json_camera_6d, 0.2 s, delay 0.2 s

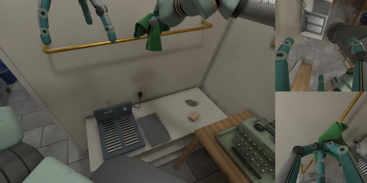R 71 -278 479, -32 -32 89, 15 91 38, 7, tips 0 -12 147, 10 4 145, -10 5 145. L -133 -150 317, 0 71 71, 91 29 -30, 142, tips 0 82 147, 71 -41 147, -71 -41 147. Head 25 45. Camera 1524, 0 -71 -71
{"right": {"position": [0.071, -0.278, 0.479], "rotation": [0.936, -0.254, 0.244, 0.149, 0.914, 0.378], "gripper": 0.007, "thumb": [0.000, -0.012, 0.147], "index": [0.010, 0.004, 0.145], "middle": [-0.010, 0.005, 0.145]}, "left": {"position": [-0.133, -0.150, 0.317], "rotation": [0.417, -0.643, 0.642, 0.909, 0.294, -0.296], "gripper": 0.142, "thumb": [0.000, 0.082, 0.147], "index": [0.071, -0.041, 0.147], "middle": [-0.071, -0.041, 0.147]}, "head": [0.430, 0.784]}

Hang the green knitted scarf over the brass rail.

{"right": {"position": [0.044, -0.334, 0.532], "rotation": [0.936, -0.255, 0.243, 0.150, 0.912, 0.381], "gripper": 0.027, "thumb": [0.000, 0.016, 0.128], "index": [-0.021, -0.012, 0.119], "middle": [0.022, -0.012, 0.118]}, "left": {"position": [-0.134, -0.150, 0.318], "rotation": [0.417, -0.644, 0.642, 0.909, 0.294, -0.296], "gripper": 0.142, "thumb": [0.000, 0.082, 0.147], "index": [0.071, -0.041, 0.147], "middle": [-0.071, -0.041, 0.147]}, "head": [0.430, 0.784]}
